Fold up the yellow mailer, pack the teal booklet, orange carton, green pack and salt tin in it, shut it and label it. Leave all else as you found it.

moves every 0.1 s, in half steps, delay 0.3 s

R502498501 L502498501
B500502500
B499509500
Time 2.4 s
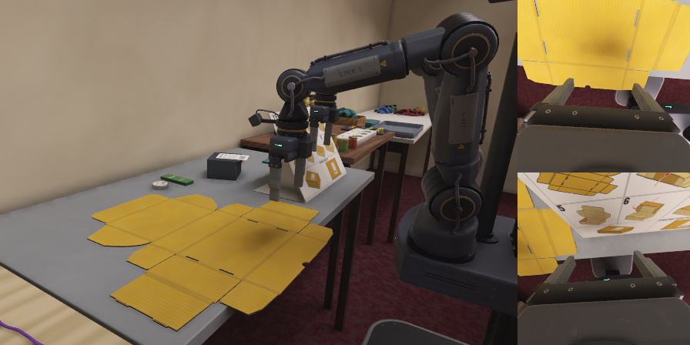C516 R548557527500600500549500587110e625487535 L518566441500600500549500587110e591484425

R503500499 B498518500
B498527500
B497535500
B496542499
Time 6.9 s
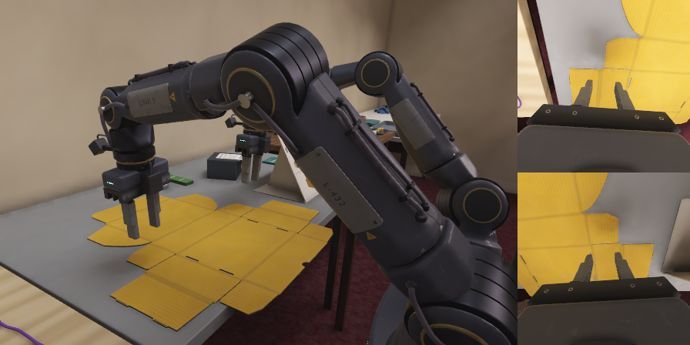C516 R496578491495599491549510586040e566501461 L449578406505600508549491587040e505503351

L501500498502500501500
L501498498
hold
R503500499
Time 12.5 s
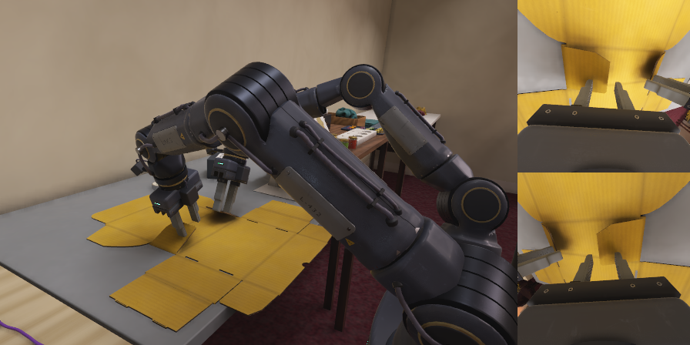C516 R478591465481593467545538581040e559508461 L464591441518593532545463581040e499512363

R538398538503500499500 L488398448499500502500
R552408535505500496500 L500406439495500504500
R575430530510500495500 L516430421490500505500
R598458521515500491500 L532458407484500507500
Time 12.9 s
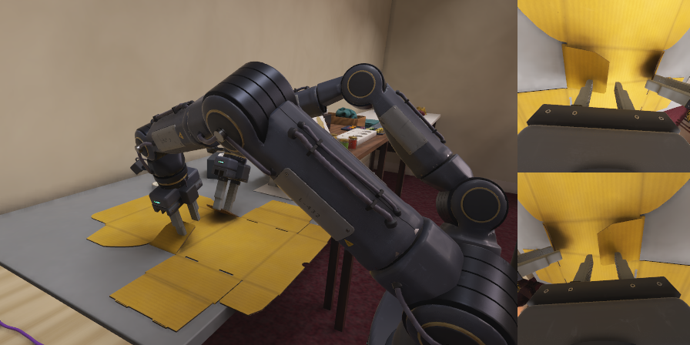C516 R480586467481593467545538581040e561506462 L463586438518593533545463581040e500511360

R612478513518500490500 L546480397483500508500
R614496505515500491500 L557496401483500508500
R617510498514500492500 L566510402483500508500
R614518491513498491500 L568518410487500506500
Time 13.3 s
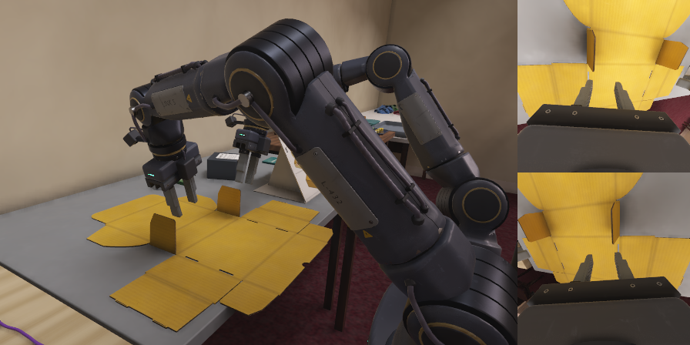C516 R495571474485595474547530583040e575495460 L465571422514595526547470583040e508499349

R613528485511498493500 L572528411490502505500
R608536482509500494500 L572536418490502505500
R592548482508500495500 L562548430491500504500
R570560487505500496500 L548558450493500503500
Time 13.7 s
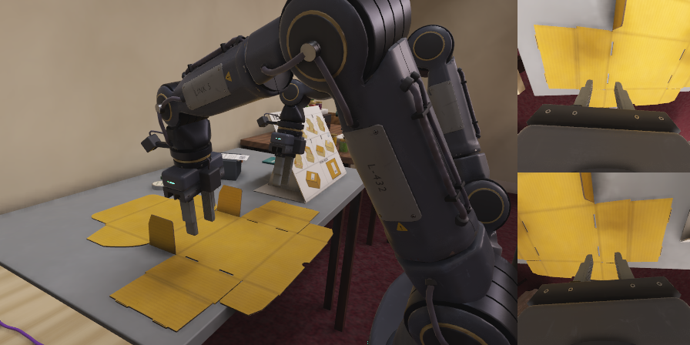C516 R519573473491598485548518586040e593486456 L478572401508598516548482586040e522489336

R540566492 L528564470
R517558496501500498500 L512560489
R504534498 L502536497
R501510498 L503510499
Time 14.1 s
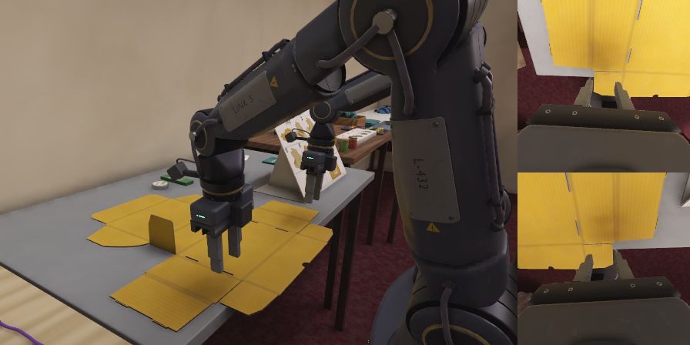C516 R538583470494599490548512587040e605483455 L491583387505599510549489586040e531486328

hold
L502498501
hold
hold
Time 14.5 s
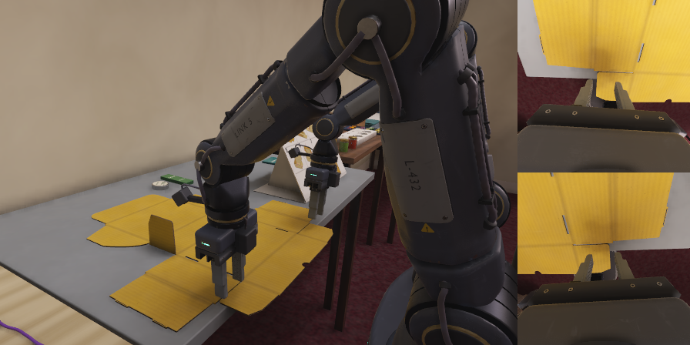C516 R540591470495599491548511587040e602484456 L492591385505599509549489586040e528487329

hold
R500520496501502498500 L503520499
R500540493e464506497 L504540500498498499500
R500538493 L503538502
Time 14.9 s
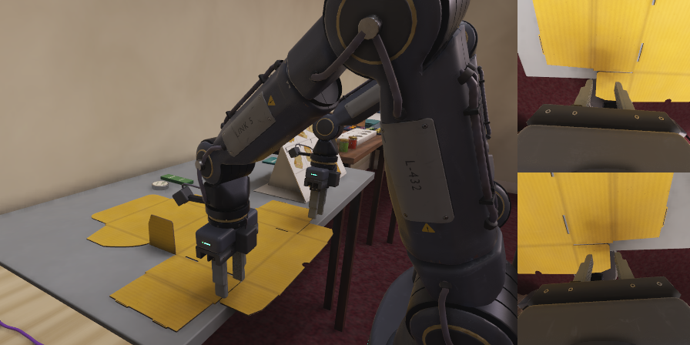C516 R540591470495599491548511587040e602484456 L492591385505599509549489586040e528487329

R497522493 L504522505500500500500
R496508491 L507508507
R495502485 L509502513
R496500488 L507500511
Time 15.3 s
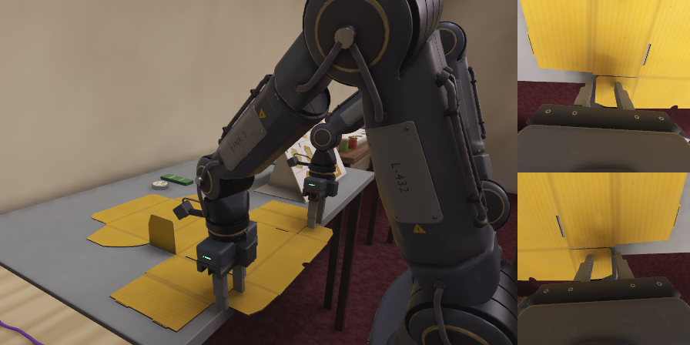C516 R540598468496599491549510586040e597485456 L493597386506599509548490587040e525488332

R497498493 L504498505
R497492493 L506490506
R498482492 L506482506
R497472489 L506472509
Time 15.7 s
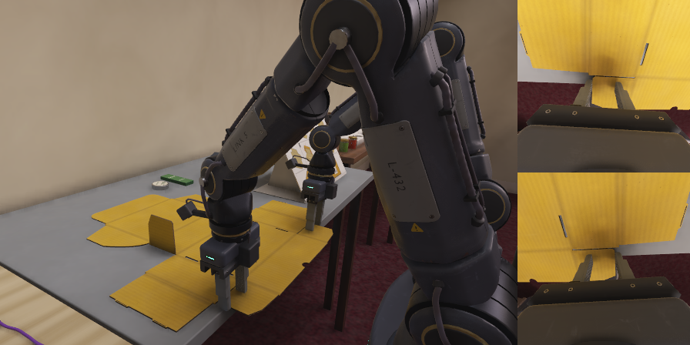C516 R539598467496600492549509586042e595485455 L494598387505600508549491587042e524488333

R494464487 L509464513
R492462483 L510462518
R492466483495500504500 L510466518507500497500
R504488505482500510500 L499488494518500490500
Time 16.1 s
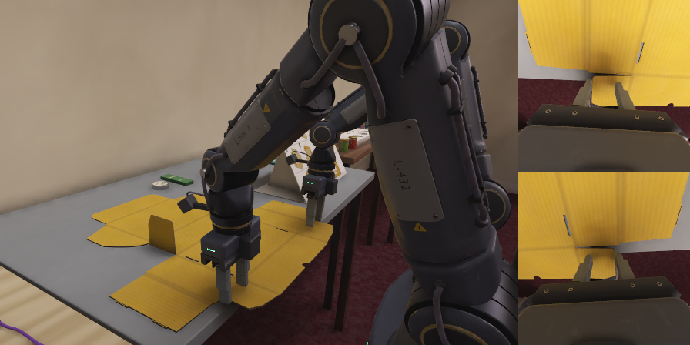C516 R539594466496600492549509586042e597484455 L494594387505600508549491587042e526488332

R518514528468500518500 L485514472532500482500
R517532529467500519500 L485532472535500482500
R507536511472500518500 L495536490531500484500
R495524490484500511500 L508524510518500490500
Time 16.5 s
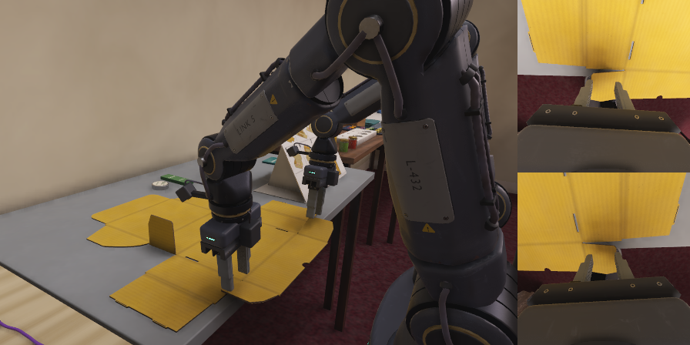C516 R539590467492598484549518585040e602483455 L494590387509598515548482586040e529487329

R489506476 L513504520507500497500
R490484478 L513484520
R493470481 L511470516
R486458473 L516458527
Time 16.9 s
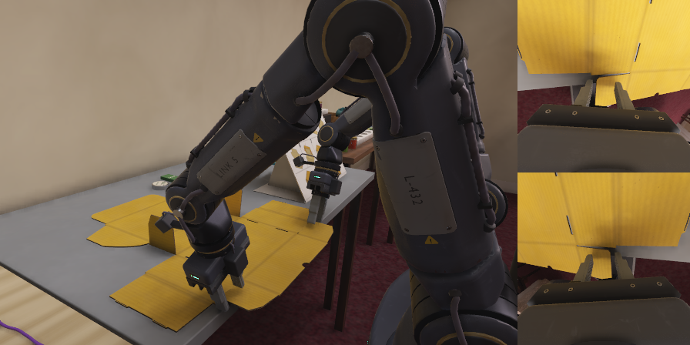C516 R539596468482593468546537581040e601486462 L493596386519593533545462581040e524490325

R479456458 L525454539
R474460451497500501500 L529462549
R471466444 L532468555
R467480439 L536480560
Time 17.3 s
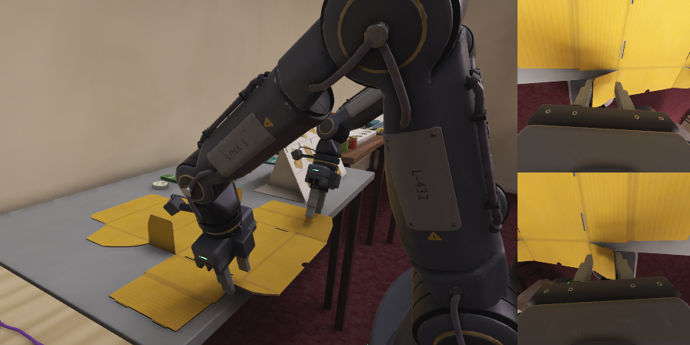C516 R537589463482593469546536581041e603485460 L496589391518593532545463581041e527488325

R465496436 L536494563
R465512436 L536512563
R469526440 L532524558
R475538449 L529538549
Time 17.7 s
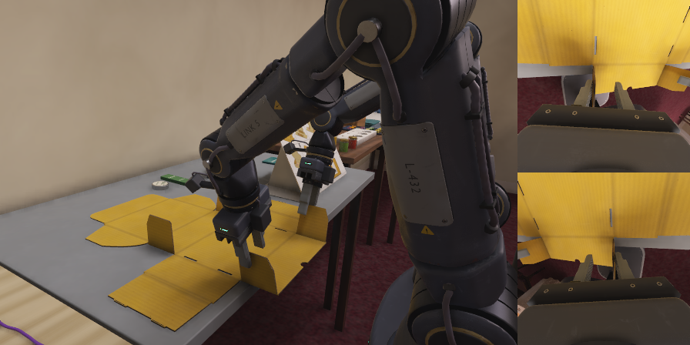C516 R530584452482593468546537581040e604484457 L502584403518593532545463581040e528487328

R483542463 L523544535
R489536479 L514538518
R499520494
R511464516 L493464484
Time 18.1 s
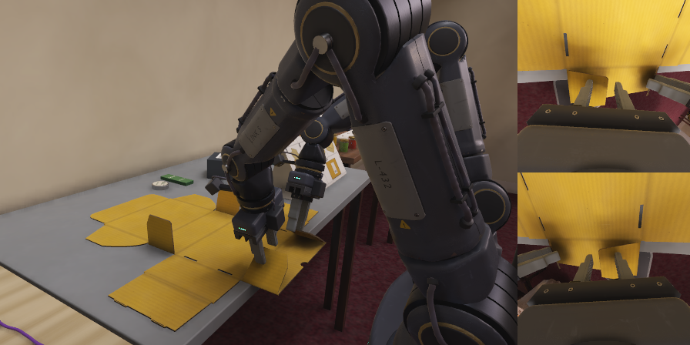C516 R524590440482593468546537581040e595485455 L509590414519593532545463581040e523489336

R520412532 L483410466
R525382539 L479382458
R525386539 L479386458
R515430526 L487430475
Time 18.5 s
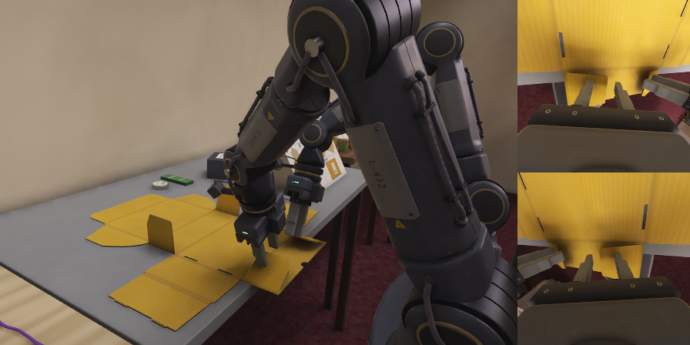C516 R524588441482593468546537580040e593485455 L508588414519593532545463581040e522489338

R506476509 L496474491
hold
hold
hold
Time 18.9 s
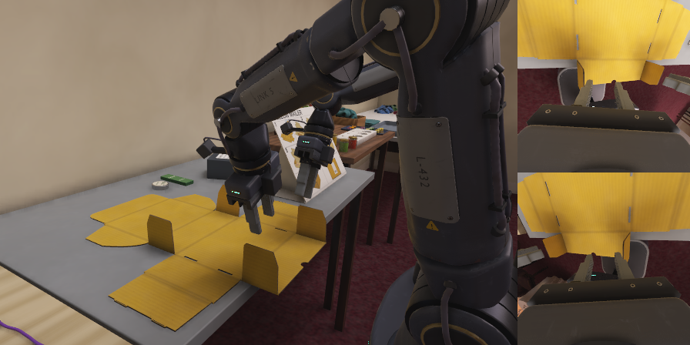C516 R528570447481593468546537580040e609482454 L505570407518593533545462581040e533485327

hold
hold
R506498501508476503508 L499500528504526509508
R511498505514450504515 L498502553506554518516
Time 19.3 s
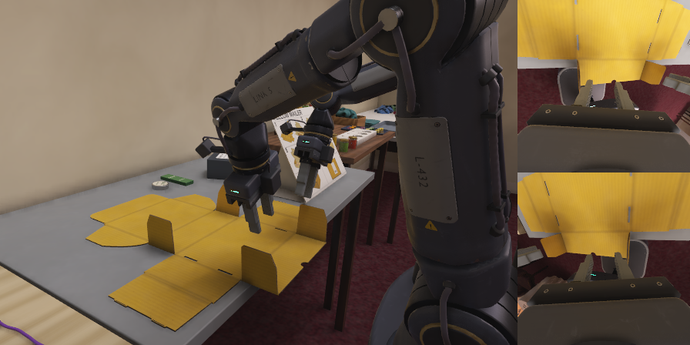C516 R528570447482593468546537581040e609482454 L505570407519593533545463581040e533485327

R512498507516440505500 L496502566506566520500
R515498507516440505523 L496500566508566521524
R515496507516442505500 L499500563508564521500e454522544
R515498507517442503520 L499502563508562521532
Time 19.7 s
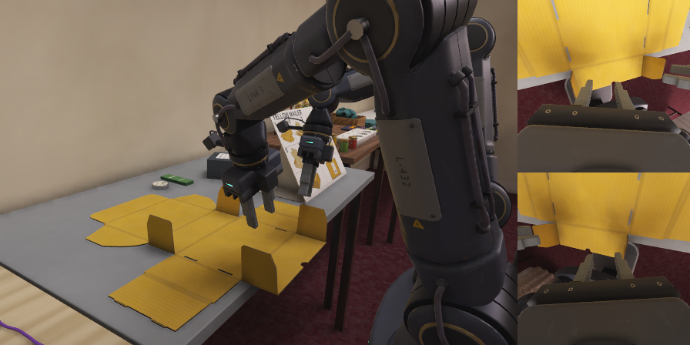C516 R529570448487595470525532591040e608482455 L504570414519593530567465565040e529486331

R514498508517442503500 L496502563508562521500
R512498507517440503508 L496502566508564521540
R512498507514440504500 L496506563508564521500
R512500507514442504507 L495510565508562521534
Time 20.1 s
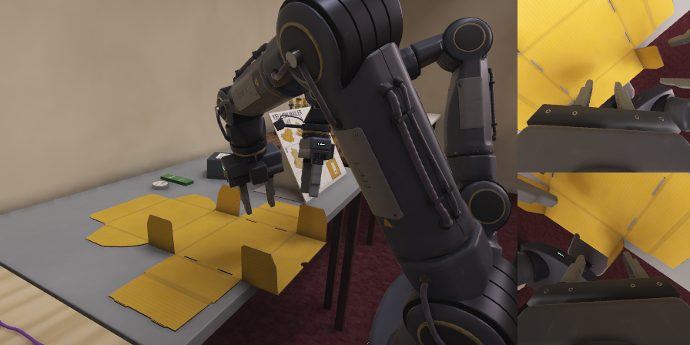C516 R532570450496597478482521596071e607483455 L503570428518595526594475524040e519491341

R512502507516442505500 L494520567508564521500
R512506507517440503506 L489534566508560521507
R510514506515446502500 L484562549505540515500
R508526505514452504500 L480586532503522507500
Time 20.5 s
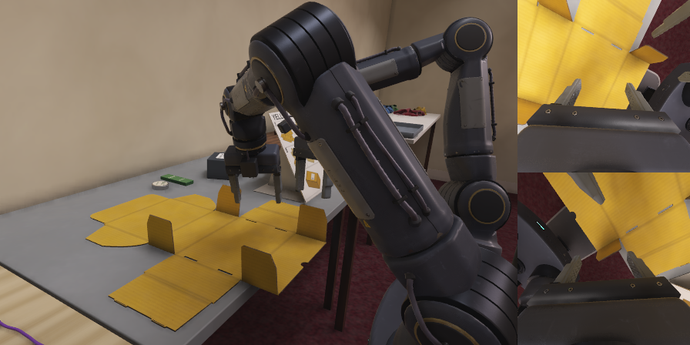C516 R534570452500599488442510581086e607483455 L502572443515596523597491476088e512497353

R505546503510468504500e487500494 L482590514502508504500
R503564502505482503500 L490582505
R503564499502492501500 L498562499
R502556501500498500503 L501546498
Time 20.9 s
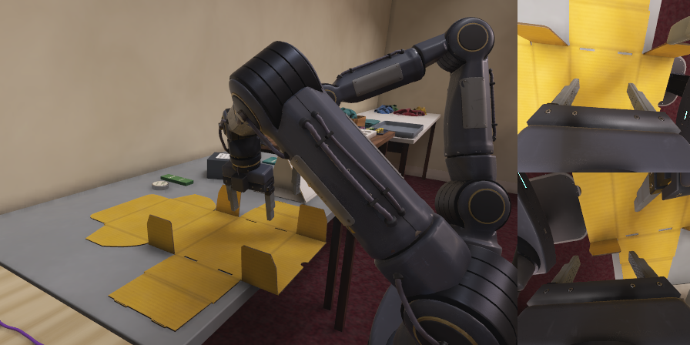C516 R536574453500600499415501553092e607483455 L498587453513597522587499451090e506506365

R490530505 L501522498
R478504512 L501518498
R474482515
R474468515
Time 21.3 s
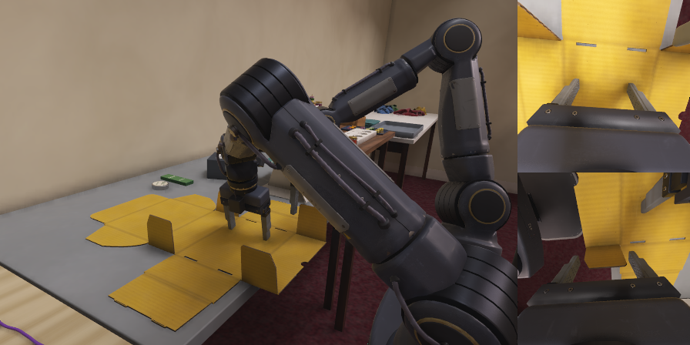C516 R536587453500600500413500549092e601483455 L497597453512597523587500451090e503511368

R465462518 L501518498500500500500
R458466521
R454472525
R453478527502500504497
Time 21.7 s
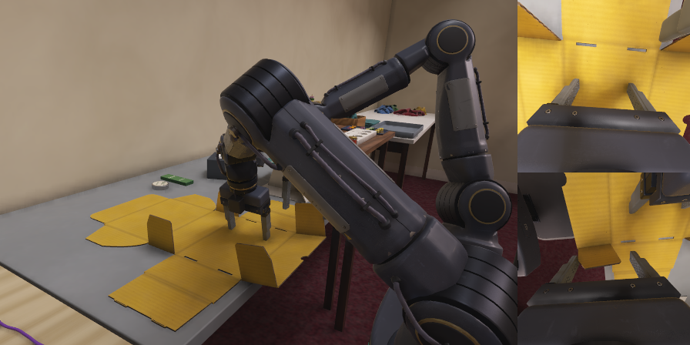C516 R531583457501600500413501549096e598484455 L497597453513597523587500451090e503511369

R447486528
R444494529
R444504526
R447514524
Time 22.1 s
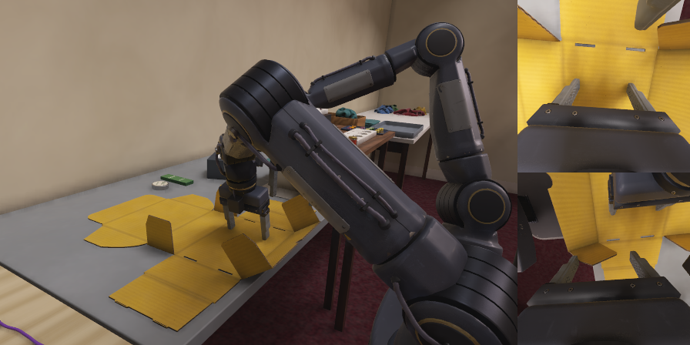C516 R522577462501600500413501549096e593486456 L497598453513596523587500451089e503511369

R451522521
R461528518 L505510496497500501483
R478524510 L505468496
L509420494500500500464
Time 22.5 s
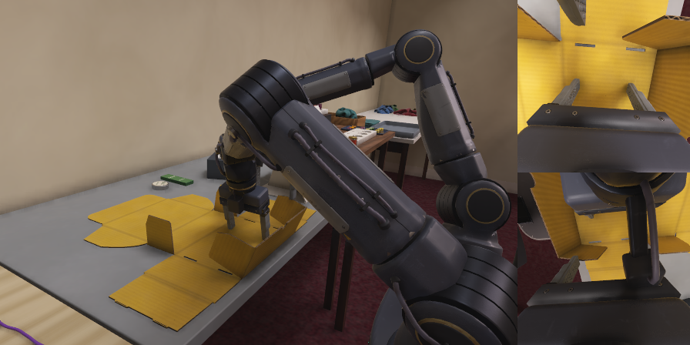C516 R511577467501600499413501549093e583489458 L497598453513596523587500451089e503511368

L520384491
L535388482500500500463
L558416468
L580448455500500500480
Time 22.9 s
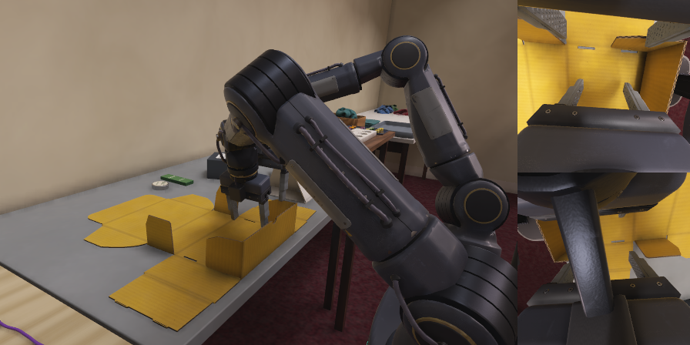C516 R506579469501600499413501549092e578492458 L498587452513597523587500451067e505508367

L581496454
L568542462500502500494
L540566478
L515566491498500499480
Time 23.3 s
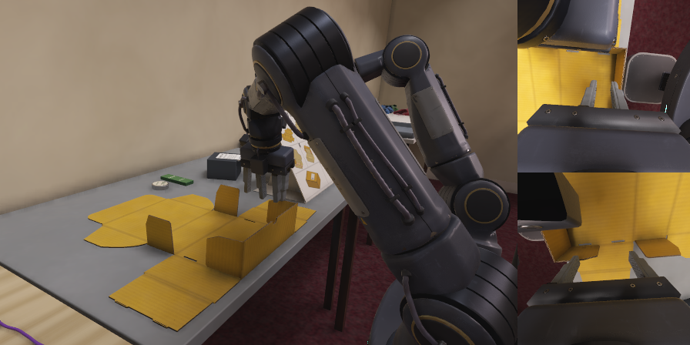C516 R506579469500600500413501549092e578492458 L511572445512597523587501451026e513497358

L501542498e481516512
hold
hold
R500504500 L505510496
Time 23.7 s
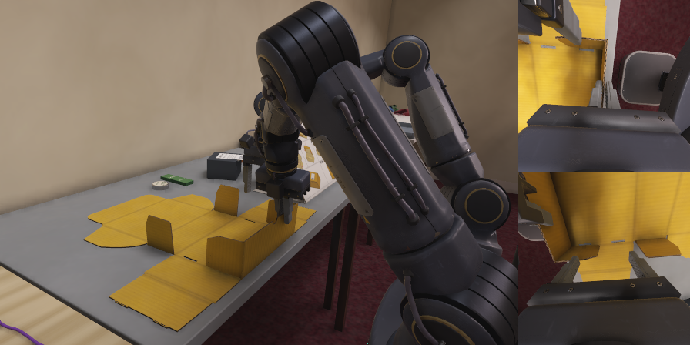C516 R506579469501600500413501549093e578492458 L518584442512597523587501451004e514496356

R492472505 L505514496
R481438512 L505516496
R454438528 L504520498
R430468544 L504524498
